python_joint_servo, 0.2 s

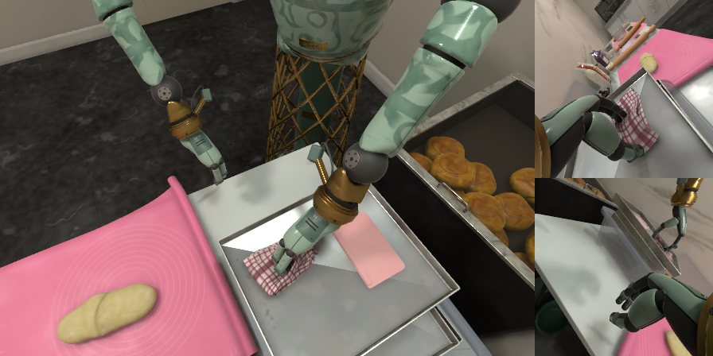R joints 96 44 34 104 17 4 -113, 372 -142 787, 0 1 -100, 54 84 1, 15, tips 13 26 104, 18 53 105, 3 53 105. L joints 110 5 18 78 33 1 -64, 510 80 857, 1 0 -100, -88 47 -1, 51, tips 13 -10 105, 18 -74 105, 4 -74 105. Torso joints 694. Camera 682 93 1355, -50 -18 -85, -32 95 -1
right.servo_j([1.677, 0.767, 0.601, 1.816, 0.300, 0.074, -1.978])
right.gripper.move(0.015)
right.move_thumb(0.013, 0.026, 0.104)
right.move_index(0.018, 0.053, 0.105)
right.move_middle(0.003, 0.053, 0.105)
left.servo_j([1.923, 0.080, 0.321, 1.367, 0.574, 0.011, -1.125])
left.gripper.move(0.051)
left.move_thumb(0.013, -0.010, 0.105)
left.move_index(0.018, -0.074, 0.105)
left.move_middle(0.004, -0.074, 0.105)
torso.move(0.694)

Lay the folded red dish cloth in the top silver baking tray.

right.servo_j([1.678, 0.769, 0.601, 1.819, 0.299, 0.076, -1.979])
right.move_thumb(0.013, 0.025, 0.104)
left.servo_j([1.972, 0.065, 0.299, 1.391, 0.588, -0.011, -1.106])
left.gripper.move(0.058)
left.move_thumb(0.013, -0.005, 0.104)
left.move_index(0.018, -0.077, 0.105)
left.move_middle(0.004, -0.077, 0.105)
